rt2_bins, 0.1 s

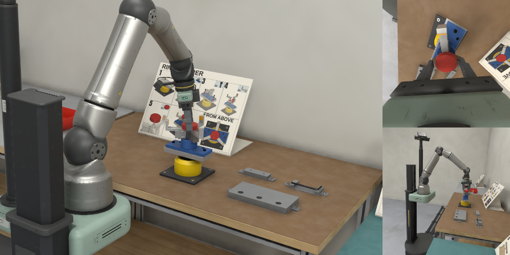R 550 2 1031, 9 -15 -99, 86 51 0, 64. Base. Camera -1106 -1050 1691, 80 50 -32, 55 -84 4

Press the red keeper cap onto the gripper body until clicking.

0 128 128 128 128 128 128 106 128 128 128
